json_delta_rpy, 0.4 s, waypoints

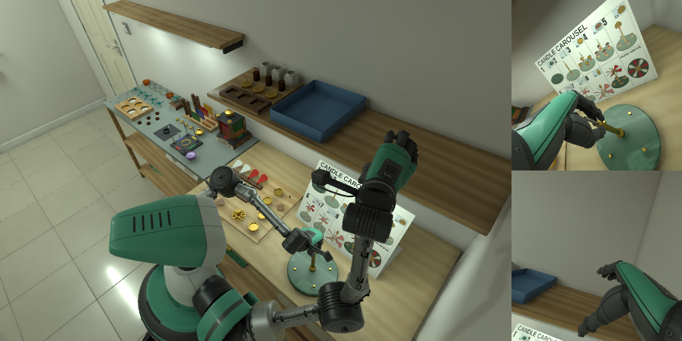R 465 -303 676, 63 44 -64, 73 -5 68, 96, tips 15 -12 123, 21 106 124, 4 106 125, -13 107 122, -28 104 102. L 440 -178 159, 1 -3 -100, -97 -23 0, 6, tips 16 -34 124, 23 -55 126, 6 -55 125, -10 -40 62, -21 -39 56. Base. Camera -23 -514 1133, 43 58 -70, 75 -66 -9

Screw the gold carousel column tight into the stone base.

{"right": {"position": {"x": 0.0, "y": 0.5, "z": 0.6}, "rotation": {"roll": 0.4, "pitch": 0.1, "yaw": -0.1}, "index": {"index_x": 0.0, "index_y": -0.1, "index_z": 0.0}, "middle": {"middle_x": 0.0, "middle_y": -0.1, "middle_z": 0.0}, "ring": {"ring_x": 0.0, "ring_y": -0.1, "ring_z": 0.0}}, "left": {"position": {"x": -0.4, "y": 0.1, "z": -0.2}, "rotation": {"roll": -0.2, "pitch": 0.3, "yaw": -46.5}, "grip": 0.00, "thumb": {"thumb_x": -0.7, "thumb_y": -11.5, "thumb_z": -3.8}, "index": {"index_x": -1.6, "index_y": 7.6, "index_z": -3.2}, "middle": {"middle_x": -1.0, "middle_y": 4.6, "middle_z": -2.0}, "ring": {"ring_x": 0.1, "ring_y": 0.1, "ring_z": -4.0}, "little": {"little_x": 0.3, "little_y": -1.0, "little_z": -3.4}}, "base": {"forward": -0.3, "left": 0.5, "turn_left": 0.0}}
